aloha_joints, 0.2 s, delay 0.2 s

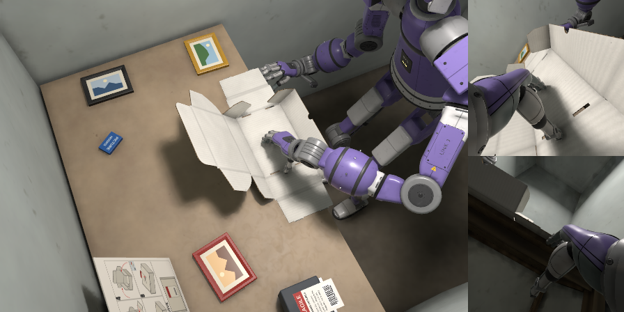R joints 7 1 32 53 147 -79 -150, 338 -287 729, 94 12 -31, 31 4 95, 96, tips 15 -12 123, 21 104 125, 4 106 126, -13 107 122. L joints 66 38 -71 99 69 -45 -48, 449 26 816, 26 -4 -96, 5 100 -3, 96, tips 16 11 122, 21 -100 126, 4 -106 125, -13 -107 122. Torso joints 466. Base. Camera 835 549 2092, -18 -41 -90, -91 41 0
[1.152, 0.663, -1.244, 1.730, 1.208, -0.792, -0.831, 1.00, 0.016, 0.011, 0.122, 0.021, -0.100, 0.126, 0.004, -0.106, 0.125, -0.013, -0.107, 0.122, 0.130, 0.015, 0.561, 0.922, 2.569, -1.386, -2.616, 1.00, 0.015, -0.012, 0.123, 0.021, 0.104, 0.125, 0.004, 0.106, 0.126, -0.013, 0.107, 0.122, 0.466, 0.000, 0.000, 0.000]

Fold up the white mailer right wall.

[1.141, 0.662, -1.248, 1.703, 1.229, -0.775, -0.869, 0.88, 0.019, 0.008, 0.123, 0.022, -0.092, 0.127, 0.004, -0.106, 0.125, -0.013, -0.107, 0.122, -0.059, 0.099, 0.474, 1.351, 2.512, -1.149, -2.353, 1.00, 0.015, -0.013, 0.123, 0.021, 0.106, 0.125, 0.004, 0.107, 0.125, -0.013, 0.107, 0.122, 0.465, 0.000, 0.000, 0.000]
